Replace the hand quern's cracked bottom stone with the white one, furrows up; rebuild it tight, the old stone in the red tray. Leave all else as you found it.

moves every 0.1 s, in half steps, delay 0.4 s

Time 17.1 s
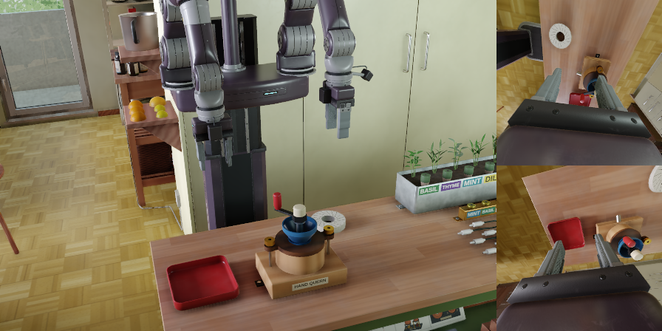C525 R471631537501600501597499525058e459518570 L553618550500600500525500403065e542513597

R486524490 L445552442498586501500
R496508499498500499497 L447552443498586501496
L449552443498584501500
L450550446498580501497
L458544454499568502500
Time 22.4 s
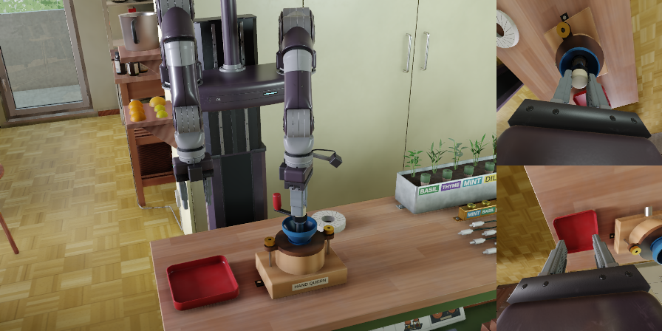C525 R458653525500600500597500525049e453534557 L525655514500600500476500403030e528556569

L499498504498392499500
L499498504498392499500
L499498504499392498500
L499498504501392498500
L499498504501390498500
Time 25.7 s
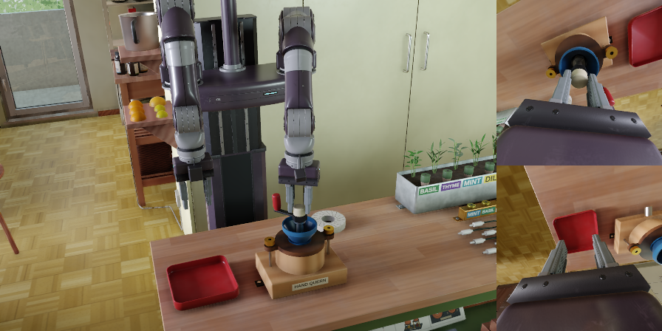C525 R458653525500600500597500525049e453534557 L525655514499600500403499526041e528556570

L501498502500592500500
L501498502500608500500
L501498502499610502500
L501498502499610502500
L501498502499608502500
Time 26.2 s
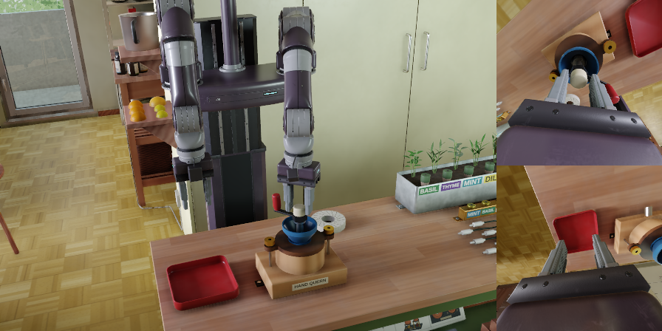C525 R458653525500600500597500525049e453534557 L525655515500600500413500550041e528556570

L501498504500608500500
L501498504500608500500
L499498502499610502500
L499498502501610502500
L501498502502608501500
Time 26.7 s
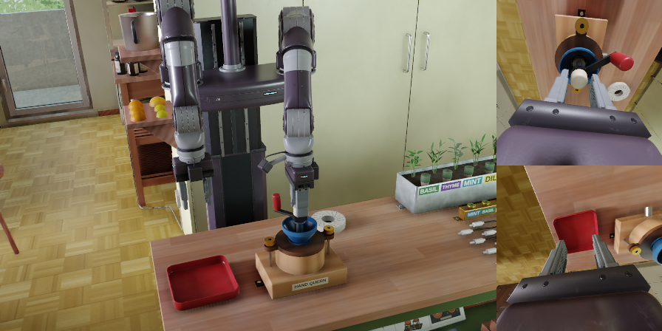C525 R458653525500600500597500525049e453534557 L525655515500600500493500600041e528556570

L501498502500608500500
L501498502499610502500
L501498502499610502500
L501498502500608500500
L499498502500608500500
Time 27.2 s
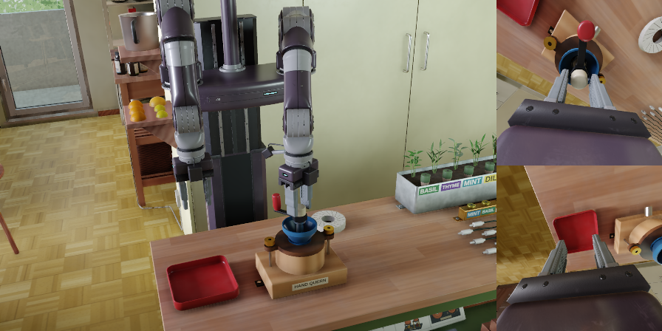C525 R458653525500600500597500525049e453534557 L525655515500600500579500561041e528556570

L499498502500608500500
L501498502499608502500
L501498504501608502500
L501498504500610500500
L501498502500610500500
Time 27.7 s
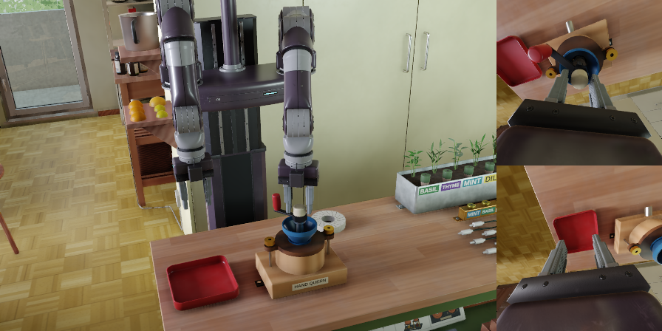C525 R458653525500600500597500525049e453534557 L525655514500600500595500467041e528556570

L501498502500608500500
L501498502499608502500
L499498502499610502500
L499498502500610500500
L501498502500608500500
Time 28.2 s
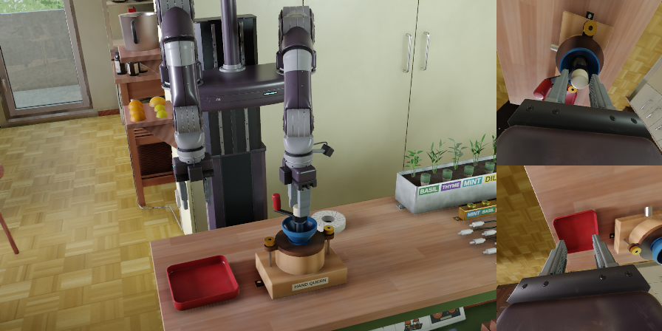C525 R458653525500600500597500525049e453534557 L525655515500600500525500403041e528556570

L501498502499608502500
L501498504499610502500
L501498504500610500500
L501498502500592500500
L499498502500552500500
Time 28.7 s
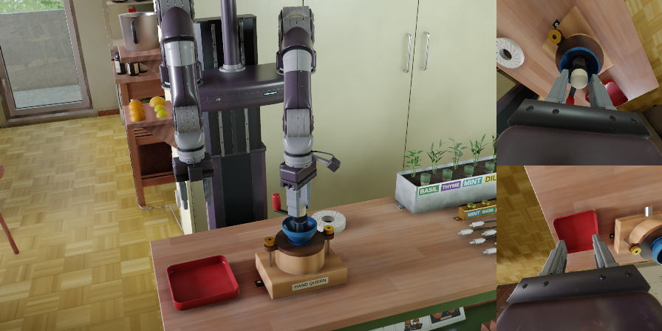C525 R458653525500600500597500525049e453534557 L525655514500600500434500425041e528556570

hold
hold
L501498502500500500480
hold
hold
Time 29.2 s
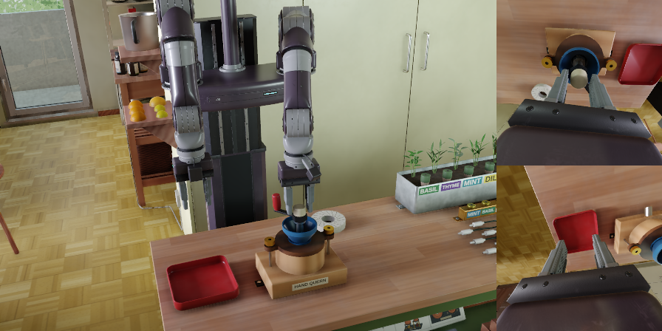C525 R458653525500600500597500525049e453534557 L524655515500600500401500488041e528556570

hold
L499498502499482502500
L499498502500442500500
L499498502500408500500
L499498502498394499500
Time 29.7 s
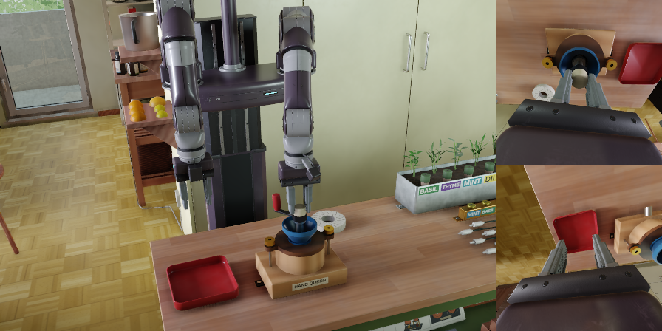C525 R458653525500600500597500525049e453534557 L525655515501600500401501488029e528556570

L499498502498392499500
L499498502500392500500
L501498502501390498500
L501498502499390498500
L501498502501392498500
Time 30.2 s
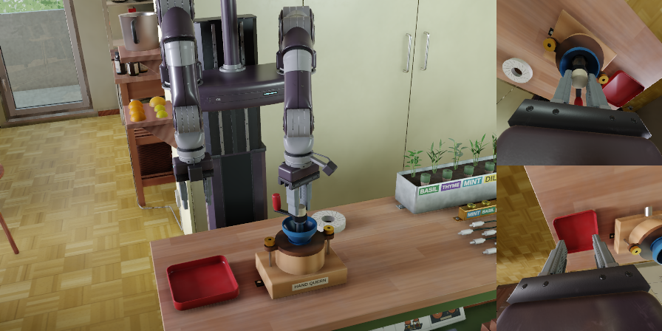C525 R458653525500600500597500525049e453534557 L525655515500600500428500430029e528556570

L501498504501392498500
L501498504499392498500
L501498504500390500500
L501498504500390500500
L501498504501392498500
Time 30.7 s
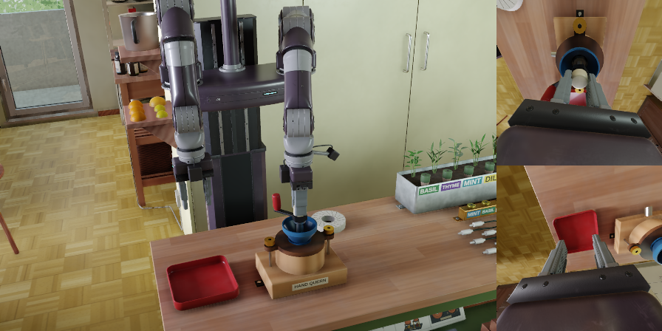C525 R458653525500600500597500525049e453534557 L525655514500600500518500402029e528556570

L501498504501390498500
L501498504499390498500
L501498504499392498500
L501498504501392498500
L499498504501392498500
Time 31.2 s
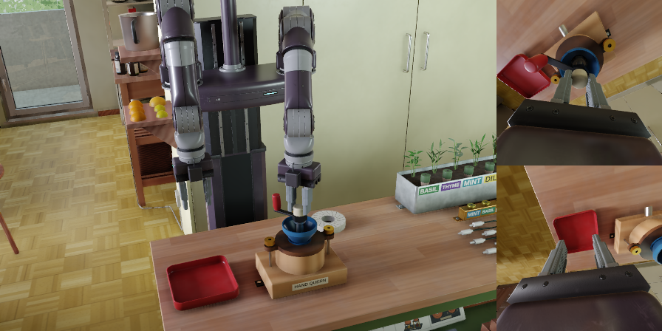C525 R458653525500600500597500525049e453534557 L525655514500600500592500461029e528556570

L499498504501390496500
L499498504501390496500
L499496504501392498500
L499496504501392498500
L499494504501392498500
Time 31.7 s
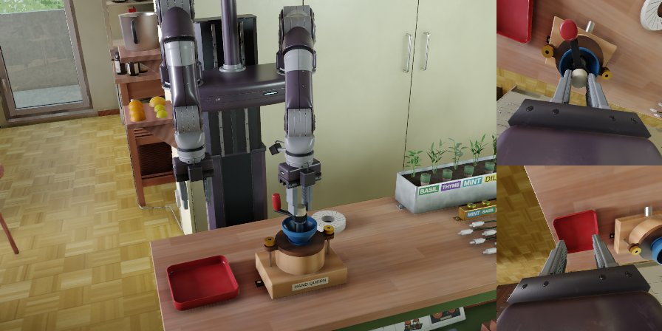C525 R458653525500600500597500525049e453534557 L525655514499600500584501555029e528556570

L499494504501390498500
L499494504501392498500
L499492504500392500500
L499492504500390500500
L499490504500390500500
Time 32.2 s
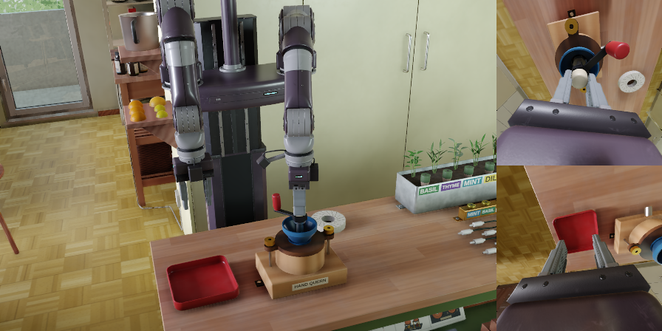C525 R458653525500600500597500525049e453534557 L525655514500600500510500599029e528556570

L499490504501390498500
L499490502501408498500
L499490502500448500500
hold
hold
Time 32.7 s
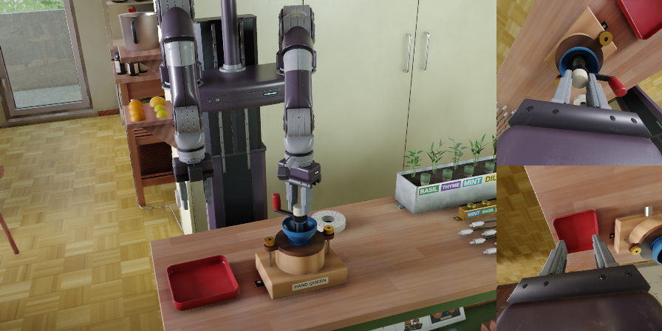C525 R458653525500600500597500525049e453534557 L525655515500600500417500556029e528555570

L499494502498500499512
L499496502498506499500
L500502506500544500500
L501502502502584501500
L501500502502604501500
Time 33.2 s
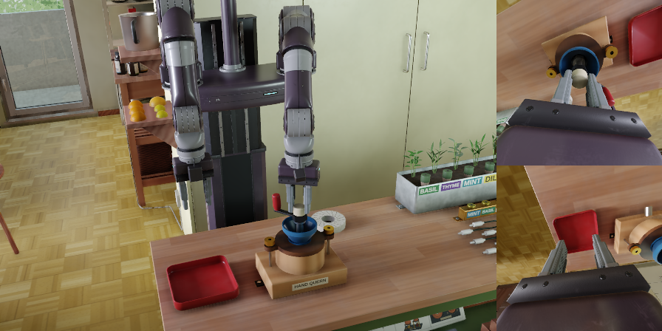C525 R458653525500600500597500525049e453534557 L525655515500600501403500526032e528556570

L501500502499608502500
L501500502499610502500
L501498504499610502500
L501498504500608500500
L501498502500608500500
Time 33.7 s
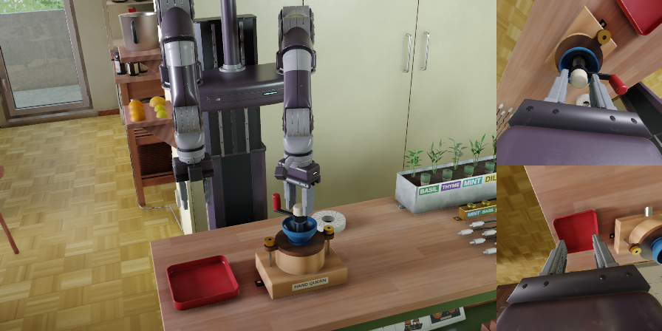C525 R458653525500600500597500525049e453534557 L525655514500600500434500575041e528556570

L499498502502610501500
L501498502501608502500
L501498502499608502500
L501498502499610502500
L499498504500610500500
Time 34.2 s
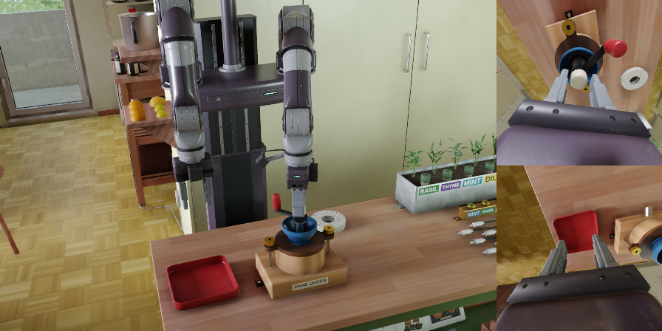C525 R458653525500600500597500525049e453534557 L525655515500600500526500596041e528556570

L501498504500608500500
L501498502500608500500
L501498502502610501500
L499498502502610501500
L499498502499610502500
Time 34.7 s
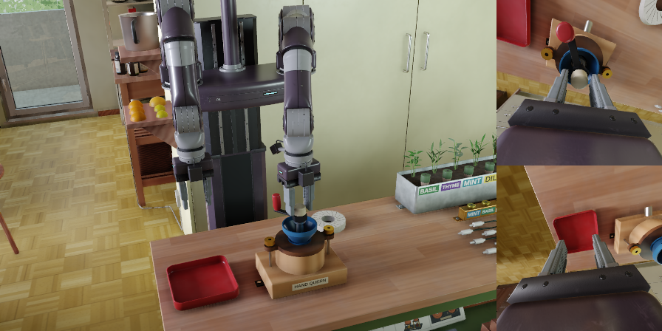C525 R458653525500600500597500525049e453534557 L525655515500600500595500532041e528556570

L501498502499608502500
L501496502499608502500
L501498502500608500500
L501498502500610500500
L501498504500610500500
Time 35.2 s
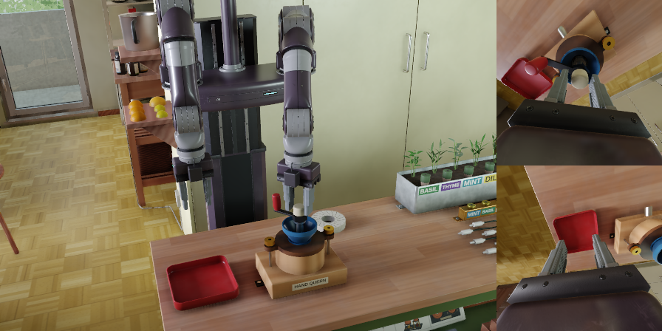C525 R458653525500600500597500525049e453534557 L524655514500600500579500438041e528556570

L501498504499608502500
L501498502499608502500
L501498502500608500500
L499498502500608500500
L499498504500608500500
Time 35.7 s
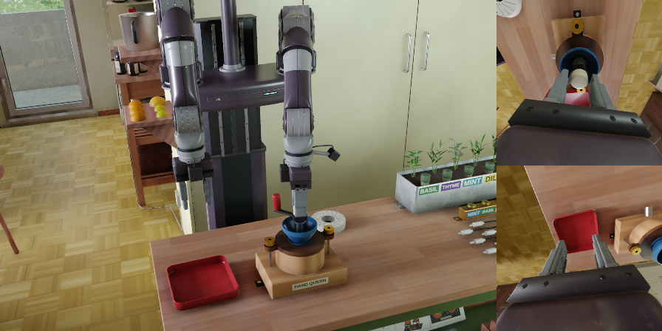C525 R458653525500600500597500525049e453534557 L525655515500600500492500400041e528556570

L501498502499610502500
L501498502501602502500
L501498502500566500500
L501498502500526500500
hold
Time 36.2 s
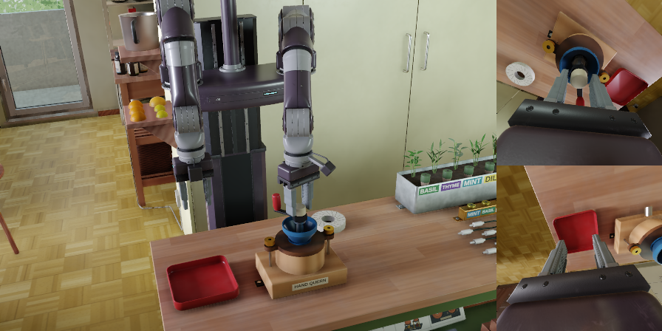C525 R458653525500600500597500525049e453534557 L524655515500600500413500451041e528556570

L501498502500498500480
hold
hold
hold
L499498504500494500500
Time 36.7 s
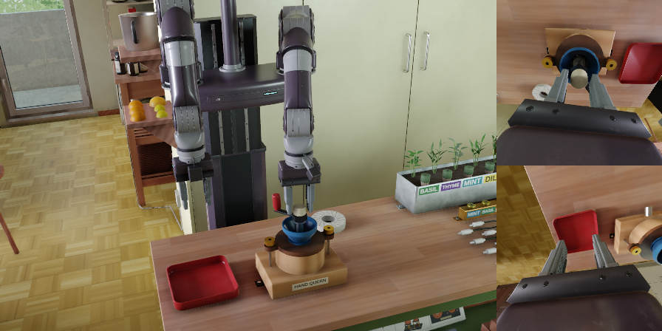C525 R458653525500600500597500525049e453534557 L525655514500600501401500488041e528556570

L499498504500456500500
L499498504498416499500
L499498504498396499500
L499498504500392500500
L499498504500390500500
L499498504501392498500
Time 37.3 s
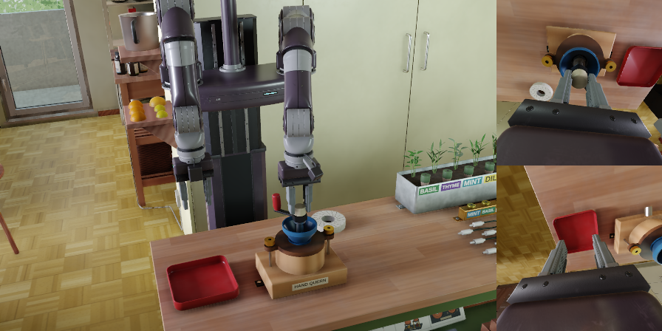C525 R458653525500600500597500525049e453534557 L525655514500600501403500476030e528556570

L499498504501392498500
L499498504501390498500
L499498504500392500500
L499498504500392500500
L499498504500390500500
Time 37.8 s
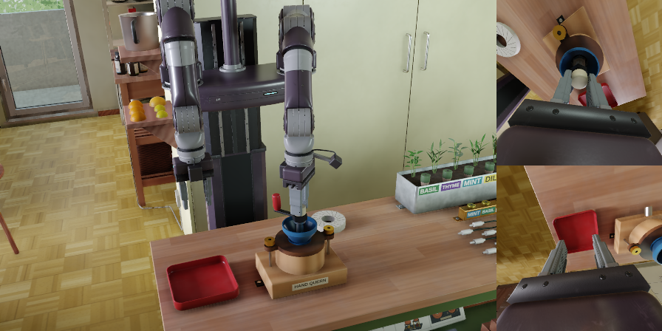C525 R458653525500600500597500525049e453534557 L525655514500600500464500407030e528556570

L499498504501390498500
L499498504501392498500
L499498504501392498500
L499498504498390499500
L499498504499390498500
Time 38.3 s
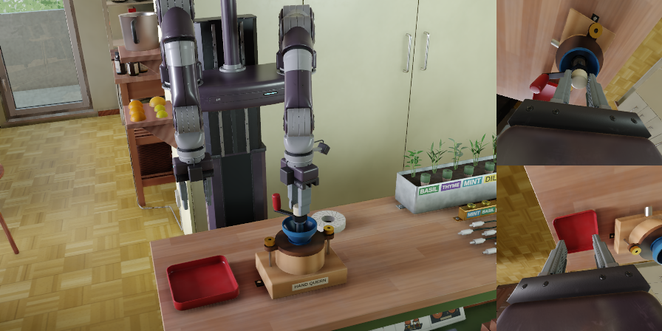C525 R458653525500600500597500525049e453534557 L525655514500600500558500419030e528556570

L499498504499390498500
L499498504501392498500
L499498504501392498500
L499498504501390498500
L499496504501392498500
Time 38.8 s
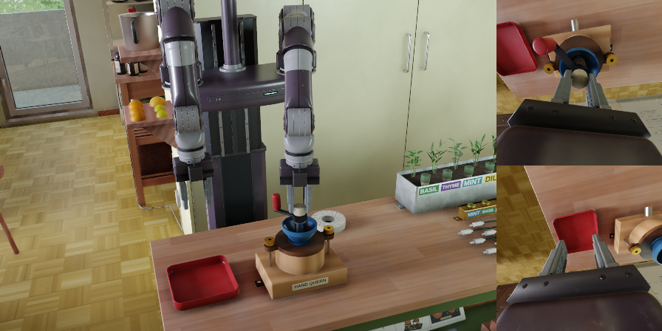C525 R458653525500600500597500525049e453534557 L525655514499600500600500494030e528556570

L499496504501392498500
L499494504501390498500
L499494504501390498500
L499494504501392498500
L499492504500392500500
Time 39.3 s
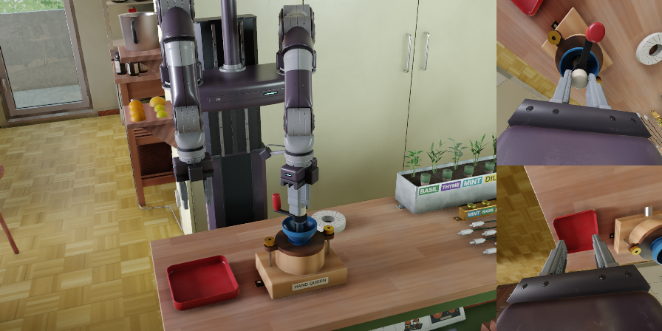C525 R458653525500600500597500525049e453534557 L525655514500600499553501585030e528556570

L499492504500392500500
L499490504500392500500
L499490504500390500500
L501494502500398500500
L501498502500434500500
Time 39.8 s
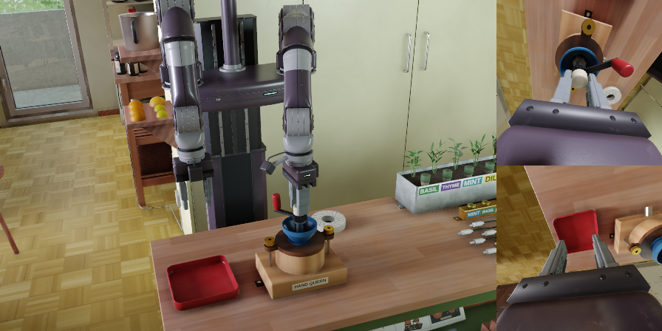C525 R458653525500600500597500525049e453534557 L525655514500600500467500595030e528555571

hold
hold
L499498502500500500500
hold
hold
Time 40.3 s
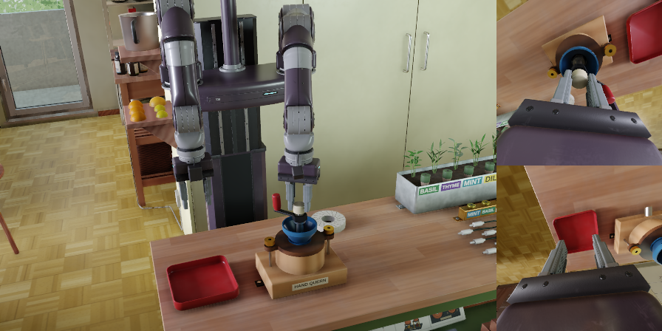C525 R458653525500600500597500525049e453534557 L525653515500600500404500528030e528555571

R504486501 L501490504500502500500
R510472501 L505484505500504500500
R532468498 L518488511500510500500
R557472496 L534500521500518500500
R585482491 L554518531500528500500
R604492490 L571538537500536500500
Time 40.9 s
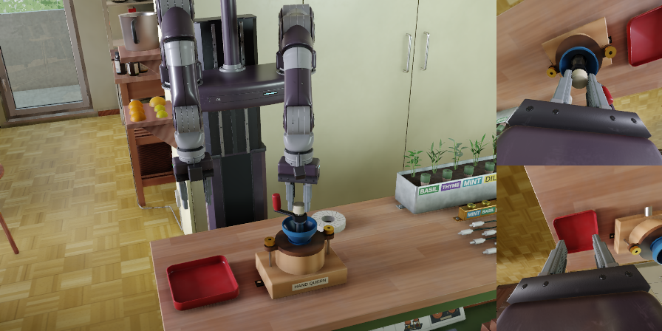C525 R458652525500600500597500525049e453533557 L525653515500600500403500526030e528555571

R615496488 L582550542500542500500
R615496487 L583554544500544500500
R613496488e536518503 L583552546500546500500e554518498
R613496488 L583552546500546500500
R615496488 L583552546500546500500
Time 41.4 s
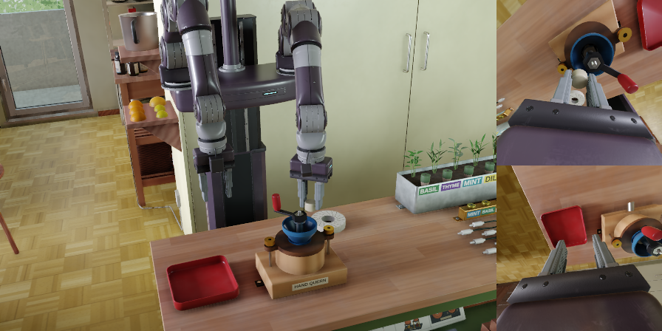C525 R474647523500600500597500525049e463532560 L535656520500600500410500545030e534552572

R613500488 L583554546500546500500
R600510489 L582552544500546500500
R583522493 L581552546500544500500
R553536495 L581552546498544499500
R525542498 L580552543498546499500
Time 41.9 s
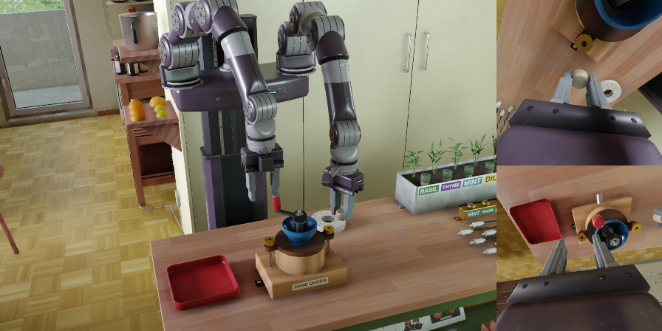C525 R504646519499600500597500525049e480540561 L557670531500600500436499577030e548558572

R506532500 L582552544501546498500
L580552542501546498500
R496502501 L572552539499542498500
L559550534498538499500
L538542520498528499500
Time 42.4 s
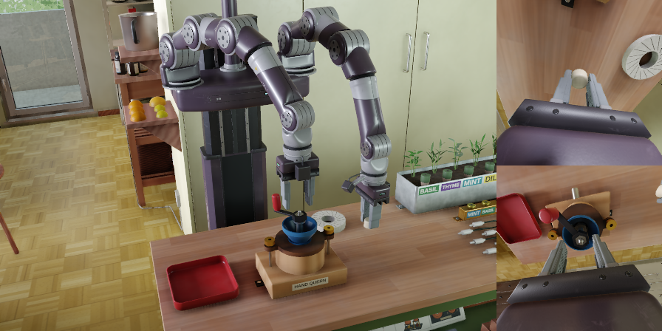C525 R522652516499600500597500525049e489554561 L577684542499600500468500595030e564568576

L518534509501518498500
L503522503501510498500
L498512499
L498504501
hold
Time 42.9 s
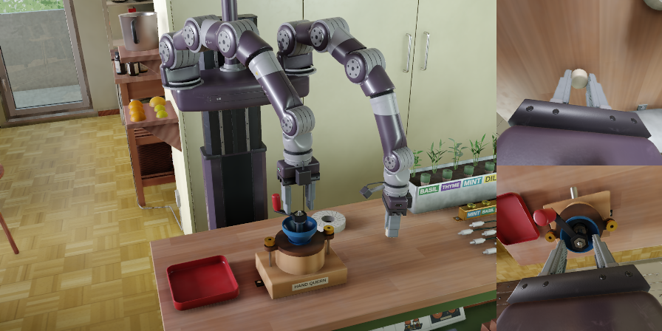C525 R523655516500600500597500525049e489555561 L596699552499600500506500600030e575582582

hold
hold
hold
R498498501
R496498501 L496498501
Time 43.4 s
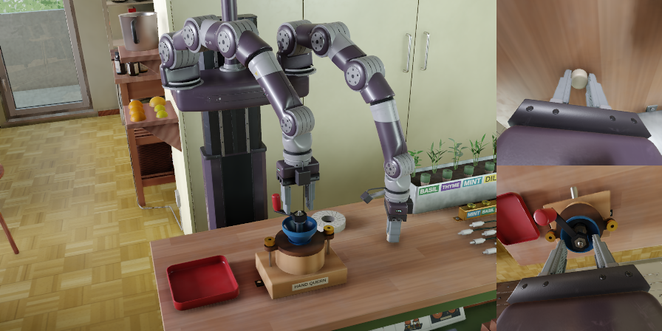C525 R522655516500600500597500525049e489555561 L597703552500600500511500599030e575587583

L496496499
R496498501
hold
L498498501
hold
R498502501 L498496501500500500513
R499506498500498500500
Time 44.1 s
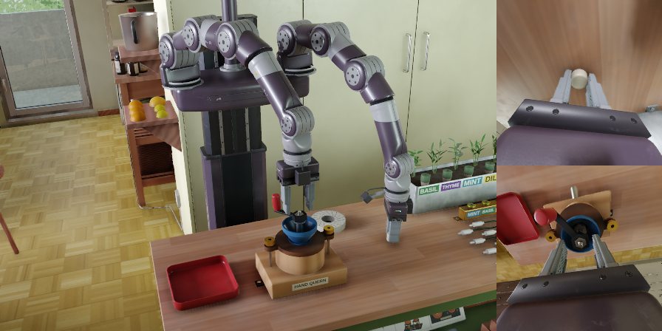C525 R522655516500600500597500525049e489555561 L597703552500600500511500599030e575587583

R501512496500496500500 L498494501
R501516498
R498518501 L498496501
R498514501
R498508501
R498502501
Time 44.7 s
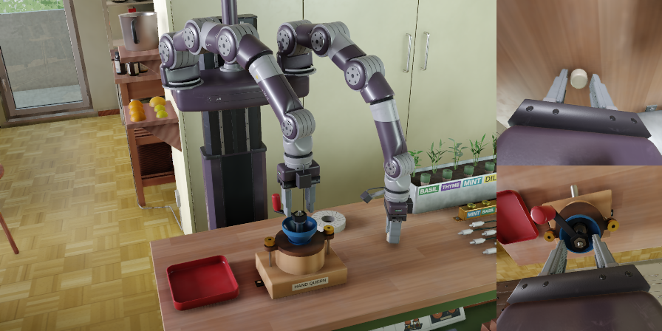C525 R523657515500600500596500527049e490558560 L597702552500600500511500599043e575586583

hold
R498498501500500500460
R498498501500500500460
R495498503500500500467
hold
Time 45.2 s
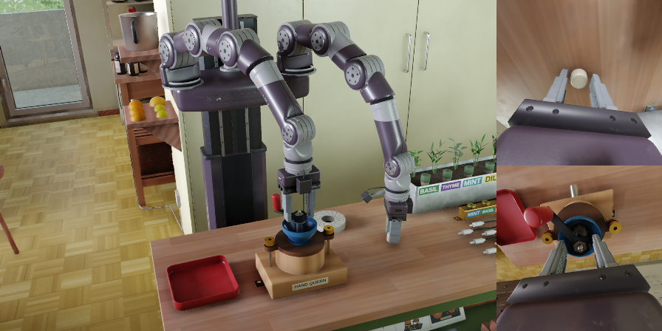C525 R523660515500600500596500527049e490561560 L597702552500600500511500599043e575586583

hold
R498498501
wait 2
R498490501 L496484501498506499500
R498480501 L490468497498512499496
R495460503 L471450486500522500500
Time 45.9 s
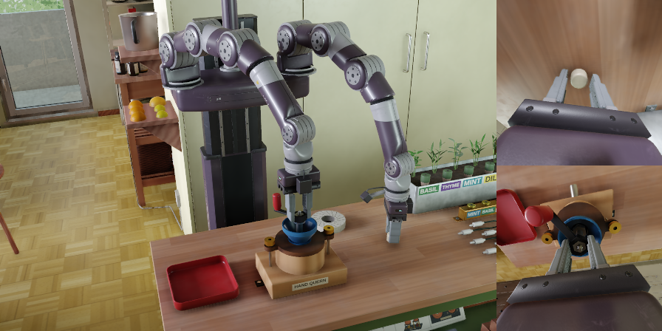C525 R523660515500600500596500527032e490561560 L597702552500600500511500599043e575586583

R490448506 L449440474500532500493
R478450515500504500500 L429438465500540500500
R460470527500508500500 L416440458502544501500
R443510537500512500500 L411440454502544501496
R433548544502514501500 L409440452500546500493
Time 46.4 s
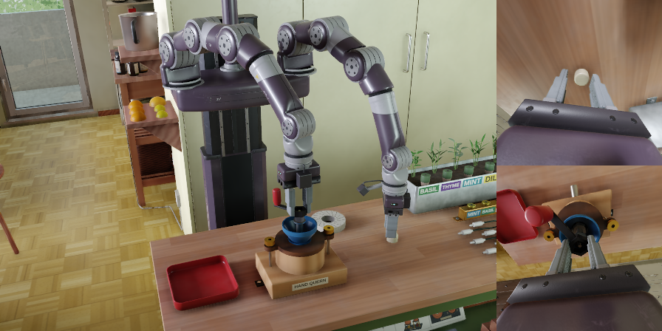C525 R523655515500600500596500527032e489557560 L593695550500600500522500597043e574580581

R430568548502514501500 L409442452499546502500
R428572547500514500500 L411442452501546502496
R427574549499514502500 L411442452501546502500
R427574549499514502500 L409442454500544500497
R427574549500514500500 L409442454500544500500
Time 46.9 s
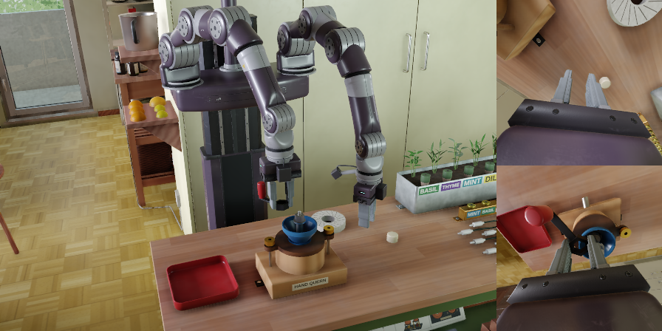C525 R510657523501600500598499518032e485547562 L572680538501600500558500581029e559566575

R427574549500516500500 L411442452499544502497
R429574550500516500500 L418450456499542502500
R432574546500514500500 L430460461499536502500
R441578543500514500500 L451488475502528501500
R457576532500512500500 L472514487502520501500
